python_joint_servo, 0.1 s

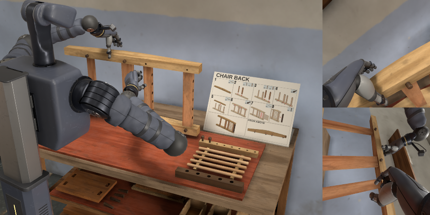R joints 41 33 -64 122 -32 -49 24, 567 -22 295, 95 -7 -29, 23 79 56, 14, tips 15 26 124, 15 67 125, 7 44 74, -10 40 64, -22 39 59. L joints 92 43 -72 105 50 -86 68, 624 178 397, 25 -3 -97, -96 -16 -24, 92, tips 15 7 124, 21 -100 126, 4 -100 125, -13 -99 121, -28 -100 105. Torso joints 686. Base. Camera -824 -1064 1000, 75 50 -43, 55 -83 -1
right.servo_j([0.715, 0.578, -1.125, 2.129, -0.559, -0.855, 0.425])
right.gripper.move(0.014)
right.move_thumb(0.015, 0.026, 0.124)
right.move_index(0.015, 0.067, 0.125)
right.move_middle(0.007, 0.044, 0.074)
right.move_ring(-0.010, 0.040, 0.064)
right.move_little(-0.022, 0.039, 0.059)
left.servo_j([1.602, 0.746, -1.258, 1.832, 0.866, -1.497, 1.182])
left.gripper.move(0.092)
left.move_thumb(0.015, 0.007, 0.124)
left.move_index(0.021, -0.100, 0.126)
left.move_middle(0.004, -0.100, 0.125)
left.move_ring(-0.013, -0.099, 0.121)
left.move_little(-0.028, -0.100, 0.105)
torso.move(0.686)
base.move(0.000, 0.000, 0.000)

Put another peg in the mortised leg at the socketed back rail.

right.servo_j([0.711, 0.665, -1.079, 2.156, -0.384, -0.899, 0.440])
right.gripper.move(0.015)
right.move_middle(0.007, 0.044, 0.075)
right.move_ring(-0.010, 0.040, 0.066)
right.move_little(-0.021, 0.039, 0.060)
left.servo_j([1.625, 0.613, -1.279, 1.762, 0.839, -1.537, 1.231])
left.gripper.move(0.091)
left.move_thumb(0.015, 0.006, 0.125)
left.move_index(0.021, -0.100, 0.125)
left.move_middle(0.004, -0.101, 0.125)
left.move_little(-0.027, -0.099, 0.105)
torso.move(0.685)
